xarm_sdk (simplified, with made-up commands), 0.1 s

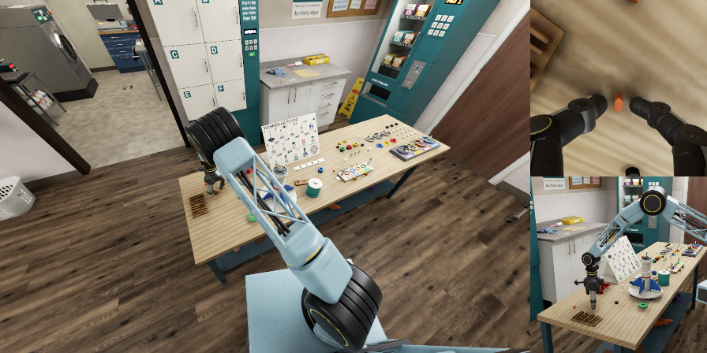R 729 379 26, 1 -1 -100, 78 -62 1, 25, tips 0 -25 175, 30 123 159, 0 23 178, -30 122 160. Base. Camera 19 192 877, 67 -10 -74, -14 -99 0
arm.set_servo_cartesian([729.2, 378.7, 26.2, 179.3, 0.1, 51.5])
arm.set_gripper_position(137)
arm.move_thumb(0.0, -25.2, 175.4)
arm.move_index(30.3, 122.9, 158.7)
arm.move_middle(0.0, 22.6, 177.6)
arm.move_ring(-30.3, 121.9, 159.5)
base.move(0.0, 0.0, 0.0)

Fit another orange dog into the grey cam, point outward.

arm.set_servo_cartesian([729.5, 378.2, 22.5, 179.3, 0.1, 51.2])
arm.set_gripper_position(138)
arm.move_thumb(0.0, -25.4, 175.3)
arm.move_index(30.3, 125.3, 156.3)
arm.move_middle(0.0, 22.7, 177.5)
arm.move_ring(-30.3, 125.6, 155.9)
base.move(-0.1, 0.0, 0.0)
